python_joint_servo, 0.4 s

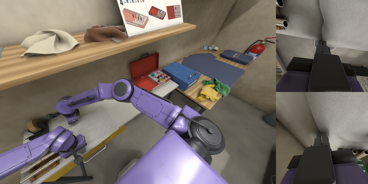R joints 96 -11 56 52 -47 -55 157, 594 134 22, 20 29 -94, -98 -1 -21, 8. L joints 109 42 57 125 68 77 -122, 380 128 27, 0 0 -100, 0 -100 0, 2. Torso joints 732. Base. Head -38 48. Camera 112 -49 617, 53 -41 -74, -62 -79 0
right.servo_j([1.679, -0.188, 0.980, 0.899, -0.813, -0.964, 2.742])
right.gripper.move(0.008)
left.servo_j([1.896, 0.728, 0.986, 2.188, 1.185, 1.346, -2.132])
left.gripper.move(0.002)
torso.move(0.732)
base.move(0.000, 0.000, 0.000)
head.move(-0.665, 0.838)

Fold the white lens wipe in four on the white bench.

right.servo_j([1.693, -0.168, 1.031, 0.908, -0.809, -1.028, 2.636])
right.gripper.move(0.013)
left.servo_j([1.895, 0.728, 0.986, 2.187, 1.184, 1.345, -2.131])
left.gripper.move(0.000)
